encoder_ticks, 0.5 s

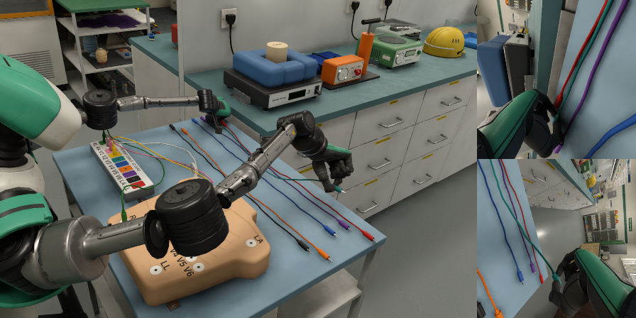R joints 136 38 -115 66 81 -63 -1, 744 -325 966, 11 -52 -85, 94 34 -9, 2, tips 17 35 106, 18 58 107, 6 45 62, -10 43 56, -22 42 51. L joints 109 18 -100 33 48 -59 15, 819 344 841, 3 68 -73, -100 3 -1, 0, tips 17 -36 106, 18 -58 108, 7 -43 69, -10 -40 61, -21 -40 55. Torso joints 113. Base. Camera 95 -792 1523, 51 68 -53, 82 -57 5
3600,2479,745,2800,2973,1336,2038,2,17,35,106,18,58,107,6,45,62,-10,43,56,-22,42,51,3293,2248,907,2423,2592,1371,2223,0,17,-36,106,18,-58,108,7,-43,69,-10,-40,61,-21,-40,55,113,0,0,2048

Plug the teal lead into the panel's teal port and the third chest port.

3607,2478,754,2797,2981,1324,2033,0,18,41,103,19,53,106,7,44,63,-10,44,55,-22,42,51,3318,2266,918,2468,2593,1337,2223,0,19,-48,100,21,-46,101,7,-43,64,-10,-41,57,-21,-42,52,113,0,0,2048
